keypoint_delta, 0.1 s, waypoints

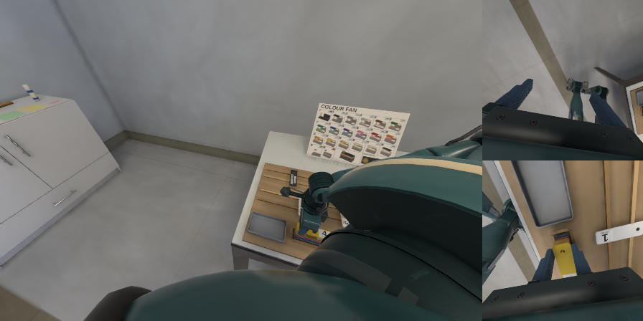R 208 530 264, 0 100 -1, 32 0 95, 34. L -493 213 33, 0 100 0, 82 0 57, 110. Base. Head -35 41. Camera 613, 0 66 75, 100 0 0

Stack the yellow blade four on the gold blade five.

R500518500502500504498500495 B500500500 E503499
